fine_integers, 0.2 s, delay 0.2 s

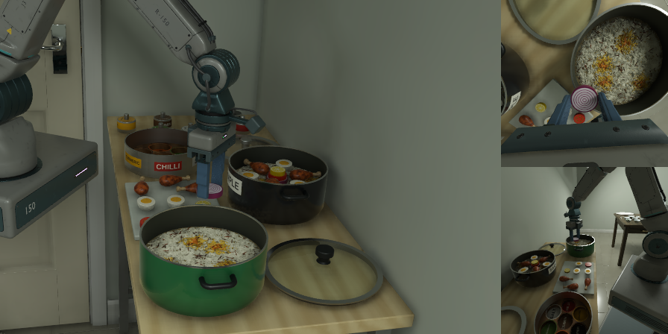R 534 -14 155, 0 0 -100, -11 -99 0, 49. Base. Camera 886 -1059 668, -23 89 -39, 96 28 7
53395,-1445,15457,-31343,1682,49,4910,0,0,0

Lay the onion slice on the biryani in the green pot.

55740,-9971,14129,-31339,1618,68,4717,-7,0,2
